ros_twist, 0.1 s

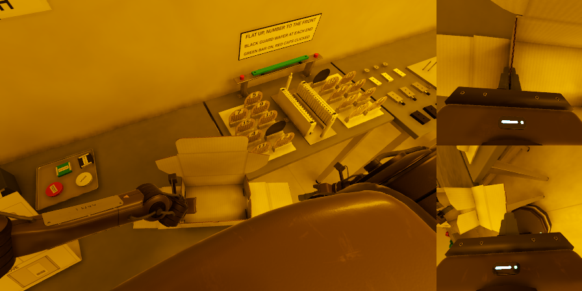R 209 -435 29, 42 50 -76, -32 -70 -64, 0. L 397 -43 28, 36 -17 -92, -42 -91 0, 2. Base. Camera 115 -37 787, 49 -26 -83, -47 -88 0

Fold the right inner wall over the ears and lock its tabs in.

right_twist: {linear: {x: -0.016, y: 0.001, z: -0.010}, angular: {x: 0.01, y: 0.01, z: -0.09}}
right_gripper: {position: 0.000}
left_twist: {linear: {x: 0.002, y: -0.001, z: 0.109}, angular: {x: 0.00, y: 0.00, z: 0.00}}
left_gripper: {position: 0.000}
cmd_vel: {linear: {x: 0.000, y: 0.000}, angular: {z: 0.00}}
